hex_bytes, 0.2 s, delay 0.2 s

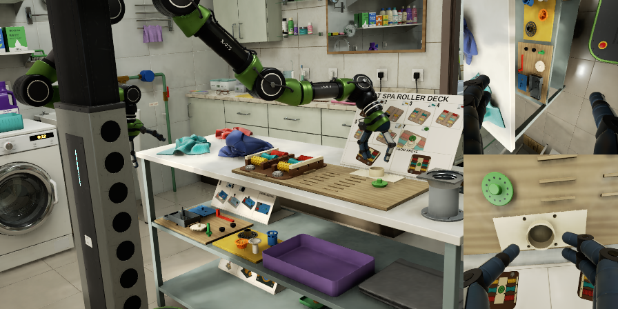R 459 424 1601, 0 100 0, -66 0 75, 56, tips 0 -37 146, 12 36 147, -12 36 147. L -351 412 1852, 40 85 35, -64 53 -56, 126, tips 0 75 145, 12 -74 147, -12 -74 147. Base. Camera 509, -2 24 97, 100 7 0

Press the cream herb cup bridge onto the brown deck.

8087FC8B58008008008DF800800800800800800800800800800800800800800800000800800800800800800800800800800800800
